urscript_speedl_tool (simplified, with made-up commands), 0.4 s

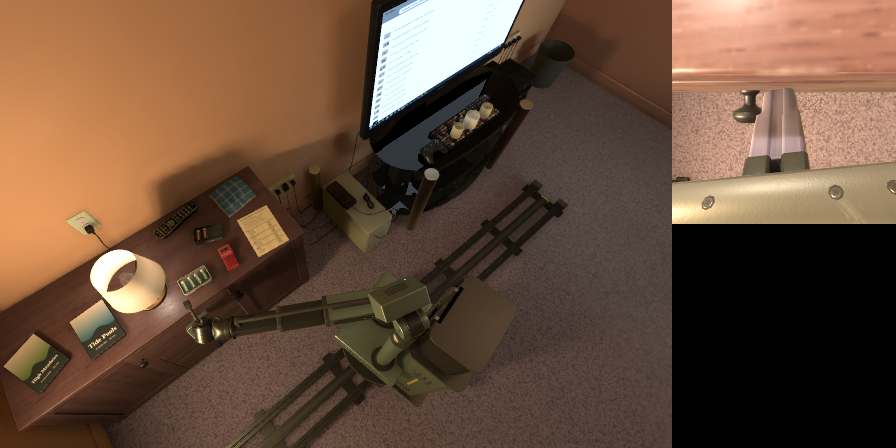R -546 1456 342, -46 79 41, 67 0 74, 0. Base. Camera 2093, 1 88 47, 100 -1 0

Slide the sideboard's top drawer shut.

speedl(in_tool([0.009, 0.002, 0.007, 0.00, 0.00, 0.00]), a=5)
rq_move(255)
set_base([0.000, 0.000, 0.000])
